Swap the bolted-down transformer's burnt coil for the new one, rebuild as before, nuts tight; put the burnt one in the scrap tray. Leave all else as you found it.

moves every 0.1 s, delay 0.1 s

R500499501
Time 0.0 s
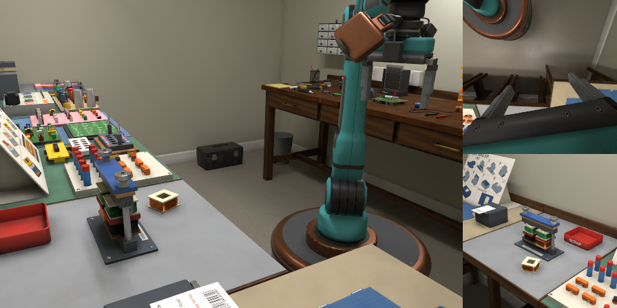C517 R583537442500600500572500430110

B505500500
B517499500
B534498500
B548498500
B555498499
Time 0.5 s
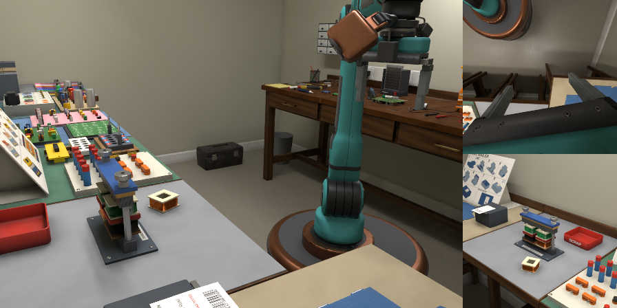C517 R579537438500600500572500430110

R500499501 B554497499
B547497499
B534498500
B516500500
hold
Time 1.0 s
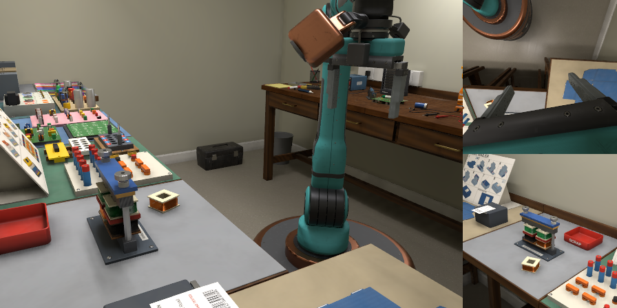C517 R560537420500600500571500430110

hold
hold
hold
hold
hold
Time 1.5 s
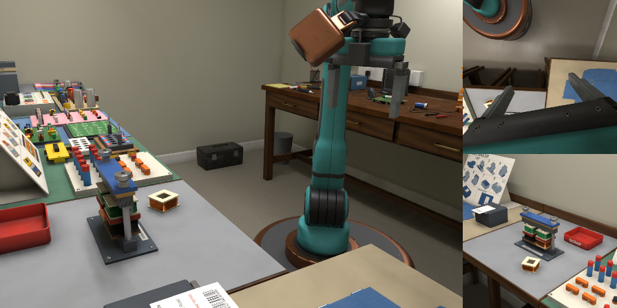C517 R560537421500600500571500430110

hold
R488494499500514500493
R474490496500527500488
R455490492500534500500
R443492490500532500495
R435496489500530500500
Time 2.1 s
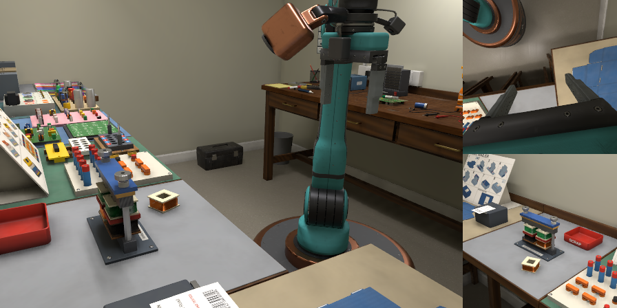C517 R551535419500600500549500413093

R433497488500530501494
R432499488500532501500
R432498488500534501494
R432499488500535501500
R433499488500535501493
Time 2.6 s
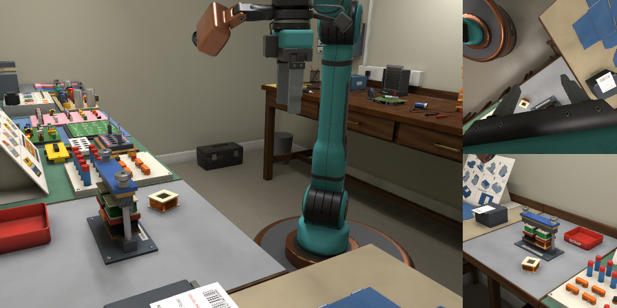C517 R525534414501600500509500400081

R433499488500535501500
R433499488500536501494
R432499487500536500500
R432499487500536500494
R432499487500535500500
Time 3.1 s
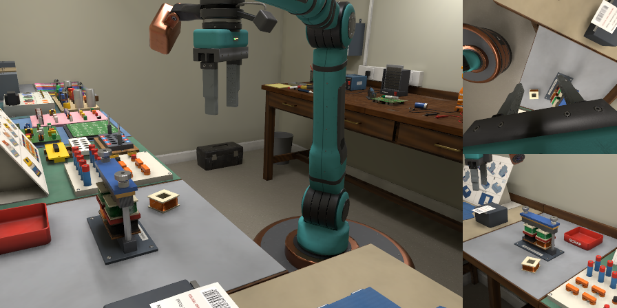C517 R493534408500600500452500412062

R433500488501535501494
R434505489501536501500
R436512489500538501491
R443525490500542500500
R454536492500544500497
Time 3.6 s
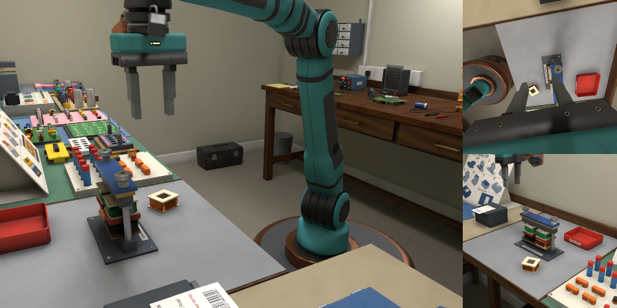C517 R465537403500600500414500450047

R471539495500538500500
R485534498500529500500
R495520500500516501500
hold
hold
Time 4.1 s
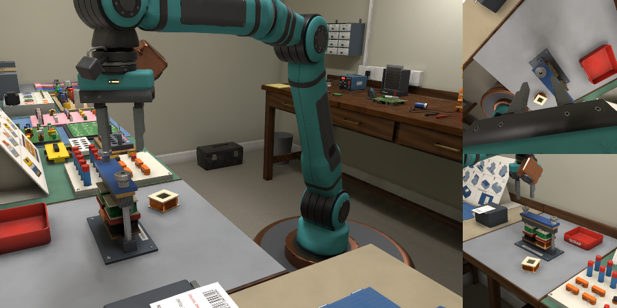C517 R454550401500600500400500492044

hold
hold
hold
R501498501
R502497501
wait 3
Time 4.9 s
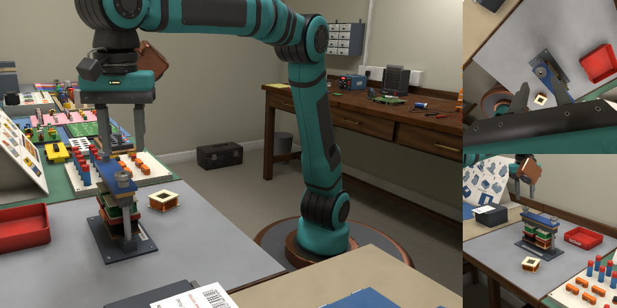C517 R455550401500600501400500493044

hold
R499512498
R498524496499500500500
R498533495
R499530497
R500519500
hold
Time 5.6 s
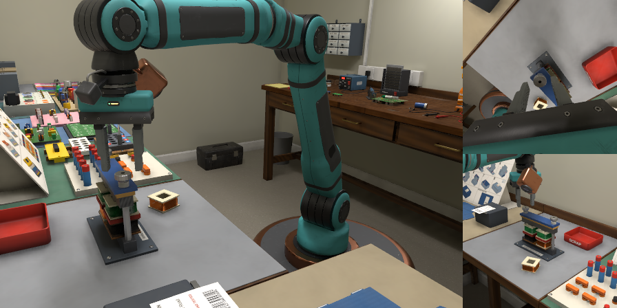C517 R454560399500600500400500493044

hold
R501499501
R501499501500500500469
hold
hold
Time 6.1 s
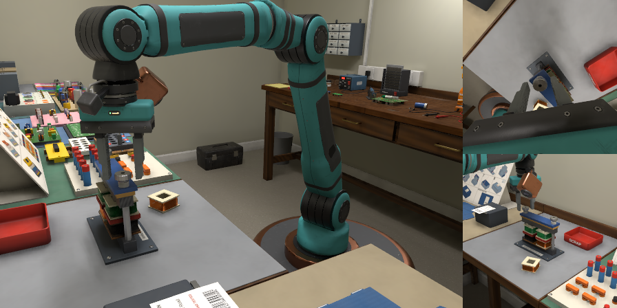C517 R454562399500600500400500493034

hold
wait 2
R501499501500478500500
R501498501500455500500
R501498500500437500500
R501498500500432500500
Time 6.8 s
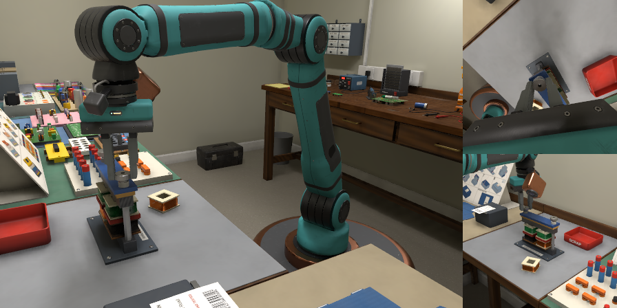C517 R454562399500600500404500473025

R501498500500431500500
R501498501500431500500
R502498501500431500500
R502498501500431500500
R502498501500431500500
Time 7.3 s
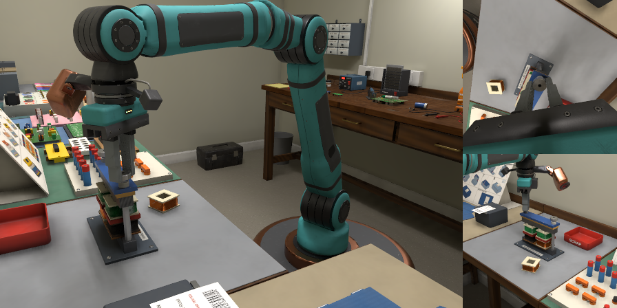C517 R453562399500600500471500404025

R502498501500431500500
R502498502500431500500
R502498502500431500500
R502498502500431500500
R502498502500431500500
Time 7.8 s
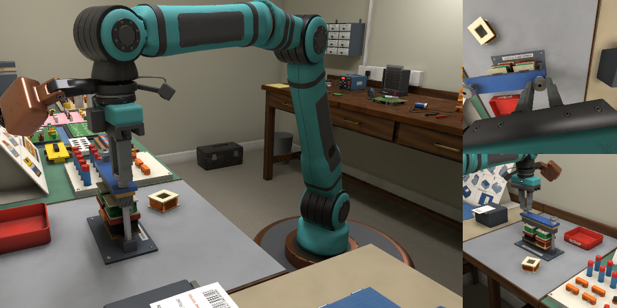C517 R453562399500600500566500425025

R501498502500431500500
R501498502501431500500
R501498502501431500500
R501498502501431500500
R501498502500431500500
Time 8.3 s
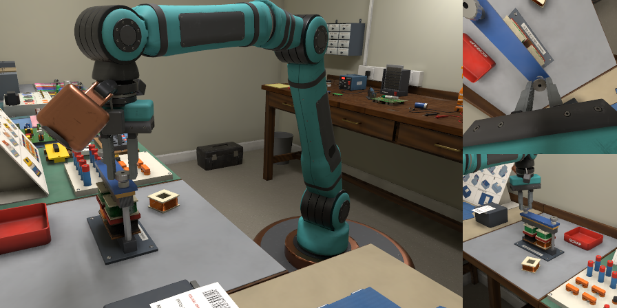C517 R454562399500600500599500517025

R500498502500431500500
R500498502500431500500
R500498502500431500500
R500498502500431500500
R500498502500431500500
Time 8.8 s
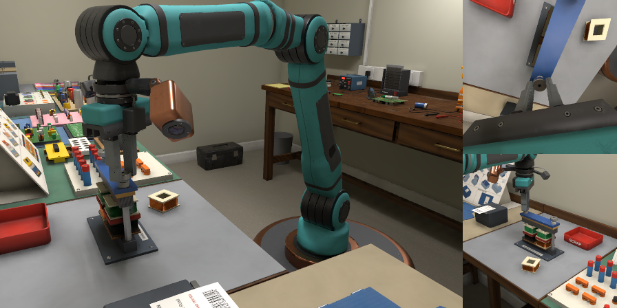C517 R454562399500600500538500593025

R500498501500431500500
R500498501500435501500
R500499501500454501500
hold
hold
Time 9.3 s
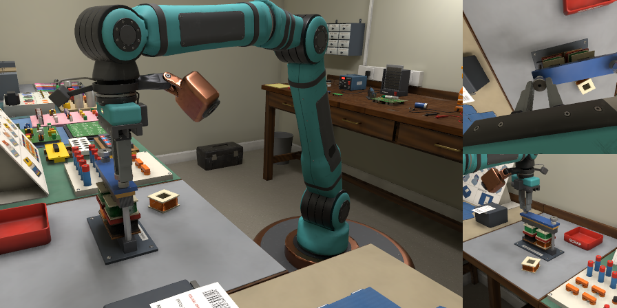C517 R454562399500600499446501584025

R500499501500499500500
hold
hold
R500499501500523500510
R500499501500546500500
R500499501500565500500
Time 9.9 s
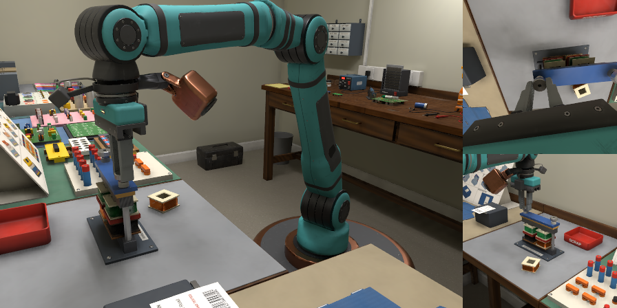C517 R454562399500600499444501583033

R500498501500570500500
R500498501500570500500
R500498501500570500500
R501499501500570500500
R501499501500571500500
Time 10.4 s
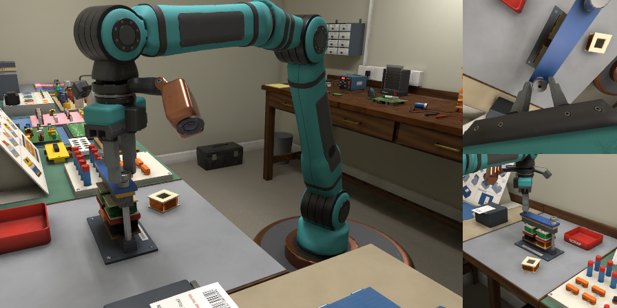C517 R454562399500600500530500595035

R501499501499571501500
R501498501499570501500
R501498501500570501500
R501498501500570500500
R500499500500570500500
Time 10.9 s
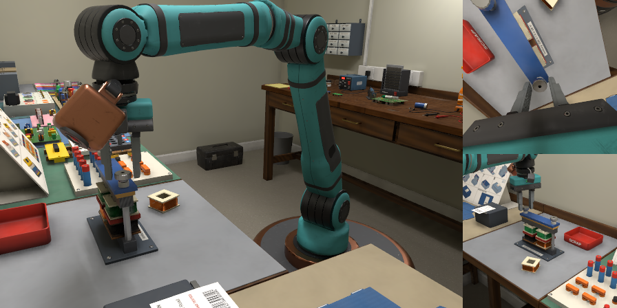C517 R454562399500600500599500512035

R500499501500570501500
R501498501500570501500
R501499501500571501500
R501498501500571500500
R500499501500570500500
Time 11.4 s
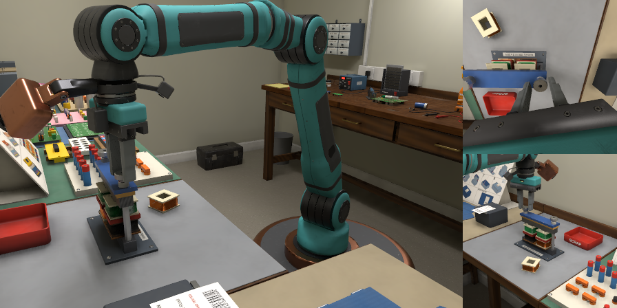C517 R454562399500600500560500420035

R500499501500570500500
R501499500500570500500
R501499500501570500500
R501498501501570500500
R500499501501570500500
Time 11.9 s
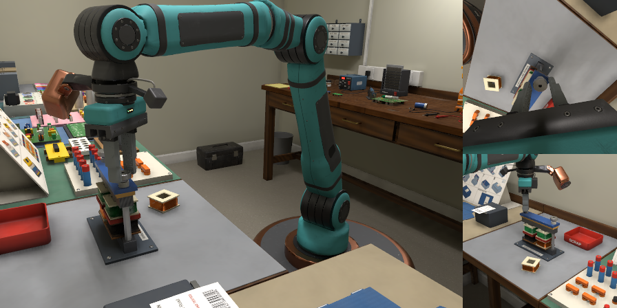C517 R454562399500600499471499404035

R500499501500570500500
R501499501500570500500
R501499501500570500500
R501498501500571499500
R500498501500563499487
